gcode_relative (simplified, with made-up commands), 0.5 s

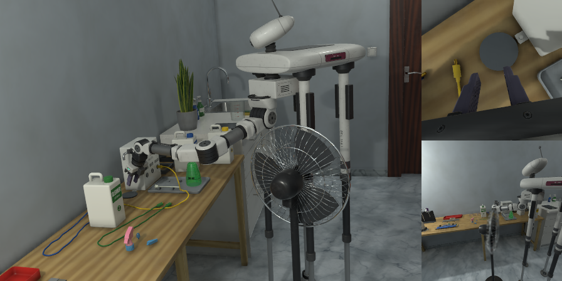R 795 -387 91, 18 -46 -87, -93 -37 0, 36. Base. Camera 1476 1562 786, -50 -83 -25, -84 53 -9

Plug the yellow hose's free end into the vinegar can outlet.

G91 G1 X68.9 Y14.6 Z-20.6 A0.0 B0.2 C-0.7 S36.3
